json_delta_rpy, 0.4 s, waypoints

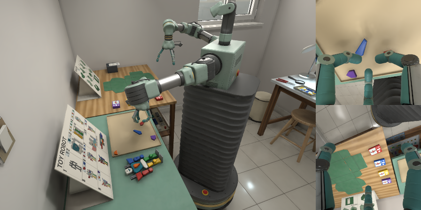R 441 -102 310, 0 0 -100, 0 100 0, 142, tips 0 -82 147, 71 41 147, -71 41 147. L 361 375 64, 1 28 -96, 84 -52 -14, 30, tips 0 24 133, 20 -12 133, -20 -11 132. Base. Camera -230 1049 748, 47 -70 -54, -83 -55 -1

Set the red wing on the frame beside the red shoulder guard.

{"right": {"position": {"x": -0.1, "y": 0.1, "z": 0.0}}, "left": {"position": {"x": 22.4, "y": -40.7, "z": -18.7}, "rotation": {"roll": 2.1, "pitch": -0.4, "yaw": 10.6}, "index": {"index_x": -0.3, "index_y": 0.6, "index_z": 0.3}, "middle": {"middle_x": -0.3, "middle_y": -0.1, "middle_z": 0.1}}}
